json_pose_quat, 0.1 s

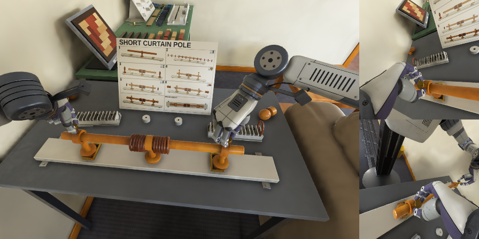R 451 -101 155, 0 -1 -100, -65 76 -1, 18, tips 14 31 124, 24 64 125, 6 64 125, -9 40 63, -21 39 57. L 450 368 156, -1 0 -100, -84 -55 1, 18, tips 16 -29 124, 24 -63 125, 6 -61 125, -10 -40 64, -21 -40 57. Base. Camera 130 8 559, 69 7 -72, 10 -100 0
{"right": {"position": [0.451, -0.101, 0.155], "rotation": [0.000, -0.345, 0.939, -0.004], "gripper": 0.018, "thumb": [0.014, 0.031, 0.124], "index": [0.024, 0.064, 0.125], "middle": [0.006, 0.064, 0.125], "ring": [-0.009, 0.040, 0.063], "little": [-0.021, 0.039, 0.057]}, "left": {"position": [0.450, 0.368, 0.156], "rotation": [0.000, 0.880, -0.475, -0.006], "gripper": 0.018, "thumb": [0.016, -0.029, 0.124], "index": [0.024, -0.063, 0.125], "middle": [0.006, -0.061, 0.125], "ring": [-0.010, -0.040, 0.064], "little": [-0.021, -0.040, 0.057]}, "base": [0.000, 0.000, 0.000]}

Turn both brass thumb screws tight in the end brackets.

{"right": {"rotation": [0.000, -0.090, 0.996, 0.000], "gripper": 0.003, "thumb": [0.015, 0.042, 0.121], "index": [0.023, 0.058, 0.123], "middle": [0.006, 0.059, 0.123], "ring": [-0.010, 0.040, 0.060], "little": [-0.020, 0.039, 0.055]}, "left": {"position": [0.449, 0.368, 0.156], "rotation": [-0.003, 0.727, -0.687, -0.002], "gripper": 0.003, "thumb": [0.016, -0.040, 0.121], "index": [0.023, -0.058, 0.124], "middle": [0.006, -0.057, 0.123], "ring": [-0.010, -0.040, 0.061], "little": [-0.020, -0.041, 0.055]}}
